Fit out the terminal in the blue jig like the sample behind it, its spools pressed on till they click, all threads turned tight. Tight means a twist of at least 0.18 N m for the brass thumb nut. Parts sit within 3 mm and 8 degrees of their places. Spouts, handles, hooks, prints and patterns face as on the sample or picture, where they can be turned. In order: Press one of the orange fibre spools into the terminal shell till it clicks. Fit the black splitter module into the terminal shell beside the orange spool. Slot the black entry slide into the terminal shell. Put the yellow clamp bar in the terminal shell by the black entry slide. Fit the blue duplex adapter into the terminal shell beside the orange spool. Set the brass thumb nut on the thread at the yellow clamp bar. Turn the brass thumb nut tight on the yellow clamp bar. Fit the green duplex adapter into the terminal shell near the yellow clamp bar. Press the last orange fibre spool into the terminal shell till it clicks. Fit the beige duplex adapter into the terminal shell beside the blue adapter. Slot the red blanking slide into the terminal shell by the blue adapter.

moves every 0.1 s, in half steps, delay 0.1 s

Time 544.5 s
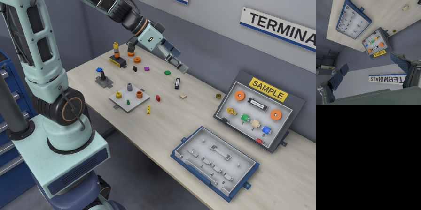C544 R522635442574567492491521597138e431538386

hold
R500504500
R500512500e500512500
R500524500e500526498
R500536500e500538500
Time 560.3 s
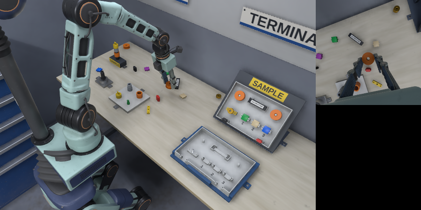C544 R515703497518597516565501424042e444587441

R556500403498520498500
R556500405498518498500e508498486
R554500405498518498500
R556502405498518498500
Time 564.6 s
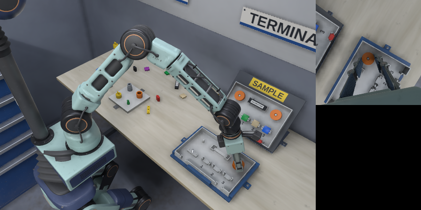C544 R576717394530595500500500400042e486604423

R500534500500500502500
hold
R498534500
hold
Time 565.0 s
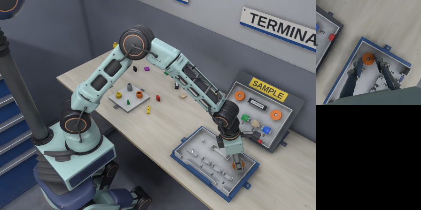C544 R576718394532595500500500400042e486604423

R498530500
hold
R498520500
R498514500
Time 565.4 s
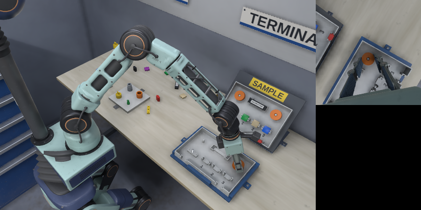C544 R576718394532595500500500400042e486604423

R498506500
R498500500
R498496500
R500492500
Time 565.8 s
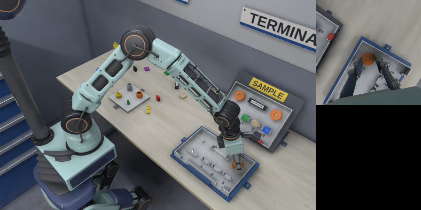C544 R576718394530595499500499400042e486604423

hold
hold
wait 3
R500502500
R500504500500500500510
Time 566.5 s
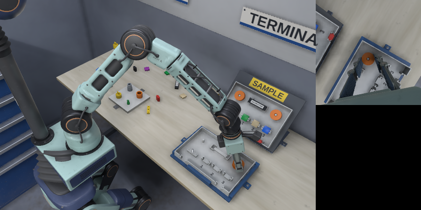C544 R576717394530595500500500400042e486604423

R500504500500500500509
hold
hold
R500498500
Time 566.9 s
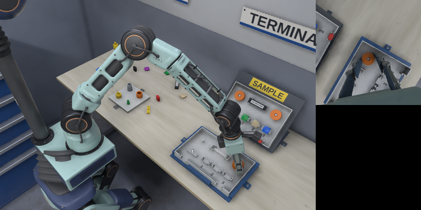C544 R576718394530595500500500400051e486604423

R500486500
R499468504500498500485
R491448520498490502500
R485436539495482505500
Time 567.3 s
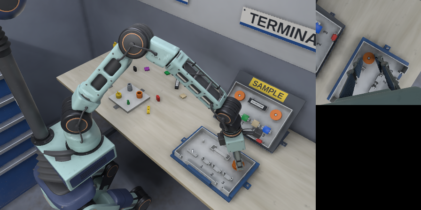C544 R575713395530596500501500400040e485603423

R475452567493476505500
R467478589491472506500
R461496598491472508500e465484541
R459498603493472507500e469488540
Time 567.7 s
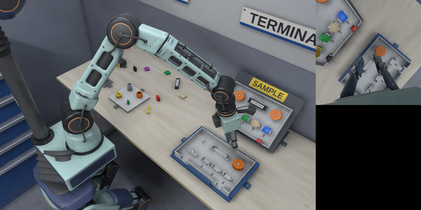C544 R569705411526597500520494402036e476597428

R461500600493470507500
R463502598493472507500
R461502600495472507500
R461500600495470507500
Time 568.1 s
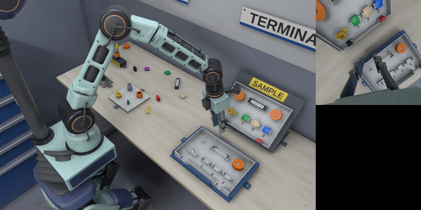C544 R561705433521598499541491409036e469594436

R463500600495470507500
R463500600495472509500
R463500600495470509500
R461500600497470507500
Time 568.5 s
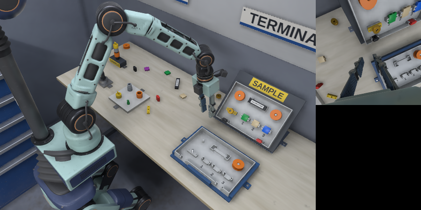C544 R552705455516599500561490421036e465594442

R461502598497472507500
R461500600497470507500
R463500600497470507500
R463500598499472506500
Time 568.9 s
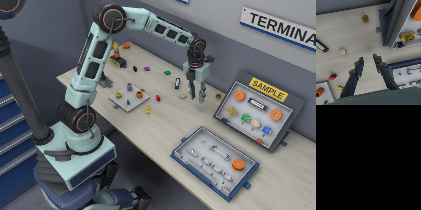C544 R544705477511599500577491437036e462595448

R461502602499470506500e495518540
R461500602497470507500
R461500602499470506500
R462502596499472506500
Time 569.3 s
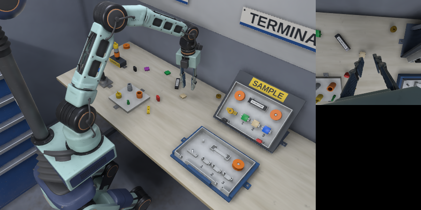C544 R535705499506600499590494456036e461599456

R463506598499470508500
R464512594501472506500
R473526574501476506500
R482538548501480504500
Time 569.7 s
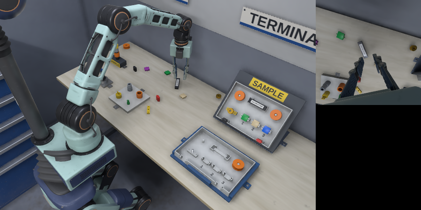C544 R527707520501600500597498477036e463606465

R492538522502488502500
R497526507
R500512500
hold
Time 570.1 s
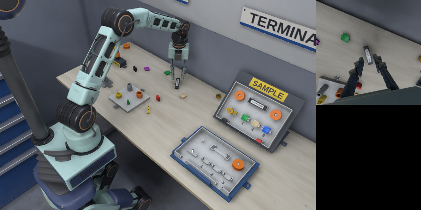C544 R525713524500600500599500484036e465610469

hold
hold
hold
R500514502
R500528502500502500500
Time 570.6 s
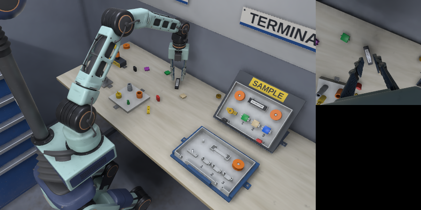C544 R525714524500600500599500484036e465610469

R500534502
R500530502
R500522500
R500514500
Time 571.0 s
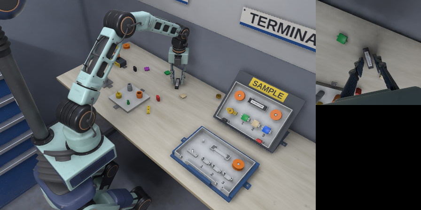C544 R525721525500600500599500483036e466613470

R500506500
hold
hold
R500500500500500500464
hold
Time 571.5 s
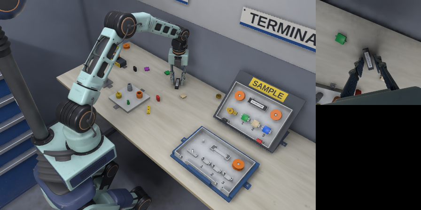C544 R525722525500600500599500483036e467613471

hold
hold
hold
hold
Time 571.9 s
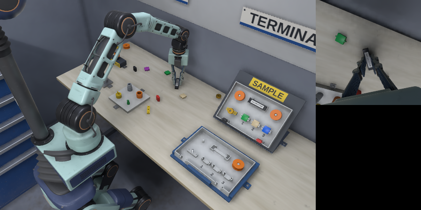C544 R525722525500600500599500483019e467613471

hold
hold
hold
hold
R500484500
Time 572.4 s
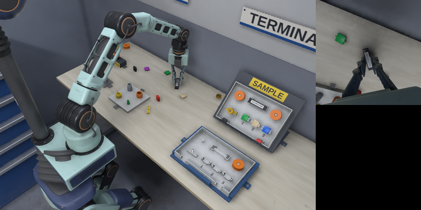C544 R525722525500600500599500483018e467613471

R502468498
R504442487502492500500
R507428472502484500500
R517434446504480499500
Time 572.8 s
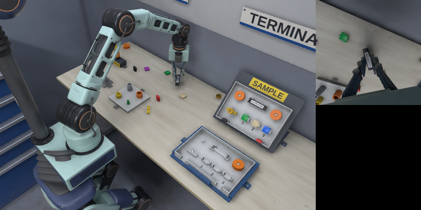C544 R526713523501600501599500487018e466610468

R524458420504478499500
R530482407504478497500
R533494399502478498500
R533500399502478498500e501474451
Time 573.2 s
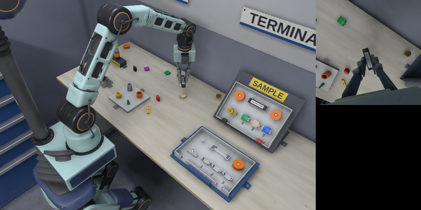C544 R531705505502600505600498504018e465601456

R533500401504478497500e500478453
R531500401504480497500
R531500399501480496500
R531498403501478496500
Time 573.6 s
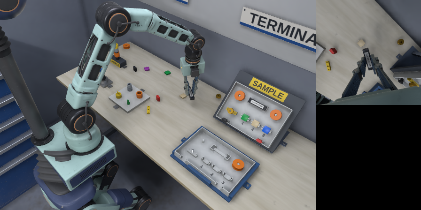C544 R539705483503600508598495519018e466596445

R531500401501478496500
R531500401503478495500
R531500401503478495500
R533500399501478496500
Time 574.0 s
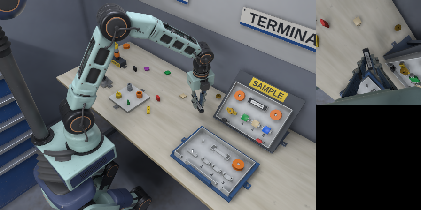C544 R545705461505599511593491536018e467593434

R533500399501480496500
R531500403503480495500
R531500403503478493500
R533500399501478494500
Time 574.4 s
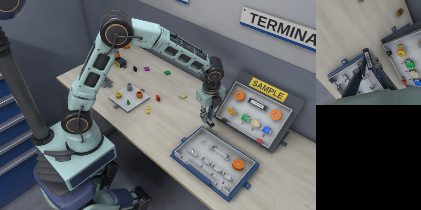C544 R553705439506599514586487550018e471593425

R533500399501478494500
R531506403501478494500
R528512408501480494500
R522528431501484496500
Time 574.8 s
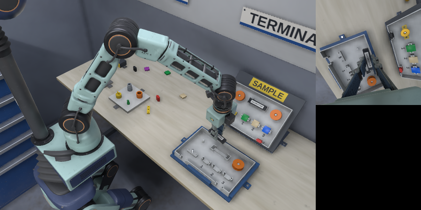C544 R560706417508598517576483563018e476595415

R513540457501488496500
R506540479
R501526496500498498500
R500512502
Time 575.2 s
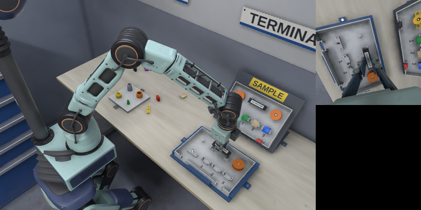C544 R562713409509598519570481568018e481599409

hold
hold
R500500500
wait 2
R498500500
R496500501502500500500
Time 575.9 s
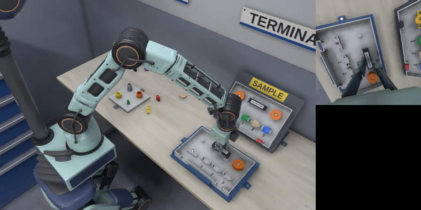C544 R562714409509598519570480569018e482600409

R496502503
R498506500
R500508500
R500506500
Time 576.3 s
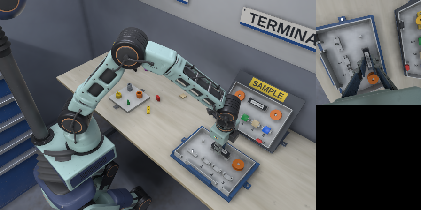C544 R562715409509598519570480568018e482600408

R504504497
R505502493
R503504495495500495500e499496514
R500504500490500492500e488488522
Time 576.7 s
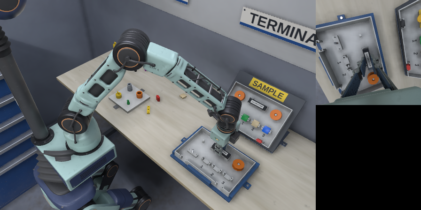C544 R562716408510598519570480568018e483600408

R496502501491500494500
R493502497496500499500
R494502499490500510500
R498504500483500519500
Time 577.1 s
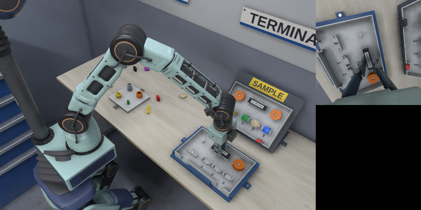C544 R562716409513598514569481569018e480598411

R500508502479500520500
R501512504484500515500
R500514502492500510500
R500516502
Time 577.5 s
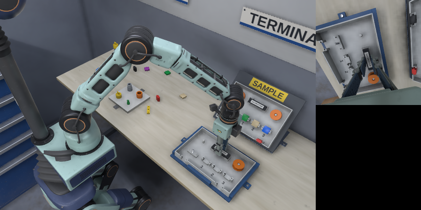C544 R563717409500600501571499571018e486603418

R498514500
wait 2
R498508500
R498502500500500500510
R498500500500500500508
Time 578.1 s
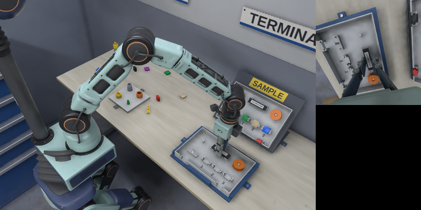C544 R563718409500600500571500571018e487604419

hold
hold
R500498502
R500484502
